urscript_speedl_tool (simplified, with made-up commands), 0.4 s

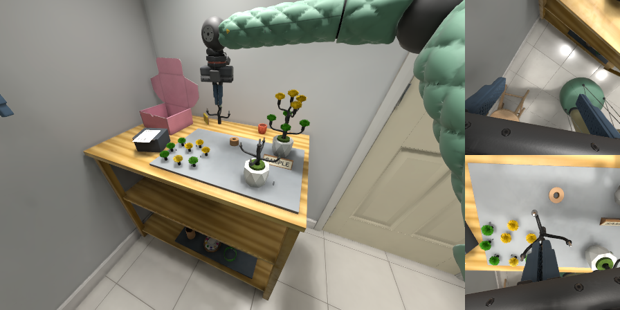R -54 183 628, 0 100 1, 99 0 -14, 3. L -620 137 381, 0 100 0, 100 0 -1, 110. Base. Head 1 35. Camera 421, 0 57 82, 100 0 0

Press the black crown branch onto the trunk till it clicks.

right: speedl(in_tool([-0.114, 0.104, -0.034, 0.01, 0.00, 0.74]), a=5)
right: rq_move(255)
left: speedl(in_tool([0.000, 0.000, 0.000, 0.00, 0.00, 0.00]), a=5)
left: rq_move(0)
set_base([0.000, 0.000, 0.000])
set_head([0.00, 0.00])
